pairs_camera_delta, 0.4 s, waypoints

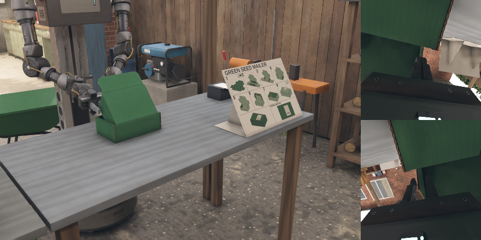R -334 -43 1478, 60 44 -67, 79 -23 57, 24. L -175 -96 1603, 67 41 -62, 73 -24 64, 2. Base. Camera 574, -2 -94 -34

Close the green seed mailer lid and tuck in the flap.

R: position x=-7 y=-4 z=+8 rotation rx=+3.2 ry=-1.8 rz=+2.3 | L: position x=+1 y=+3 z=+0 rotation rx=+1.1 ry=-0.1 rz=+0.0 grip=-2 | base forward=+0 left=+0 turn_left=+0.0
